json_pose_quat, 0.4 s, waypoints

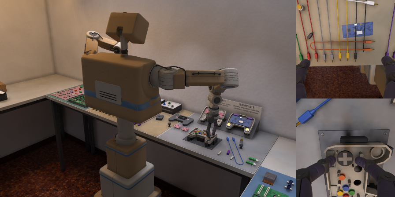R 340 -394 46, 0 1 -100, -100 7 0, 34, tips 0 -26 146, 0 25 147. L 316 315 201, 0 0 -100, 0 -100 0, 126, tips 0 75 146, 0 -74 147. Base. Camera -980 -937 793, 74 58 -35, 61 -79 0
{"right": {"position": [0.340, -0.394, 0.046], "rotation": [0.003, -0.683, 0.731, 0.001], "gripper": 0.034, "thumb": [0.000, -0.026, 0.146], "index": [0.000, 0.025, 0.147]}, "left": {"position": [0.316, 0.315, 0.201], "rotation": [0.000, -1.000, 0.000, 0.001], "gripper": 0.126, "thumb": [0.000, 0.075, 0.146], "index": [0.000, -0.074, 0.147]}, "base": [0.000, 0.000, 0.000]}

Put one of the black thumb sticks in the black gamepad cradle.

{"right": {"position": [0.339, -0.396, 0.060], "rotation": [0.003, -0.686, 0.728, 0.001], "gripper": 0.035}}
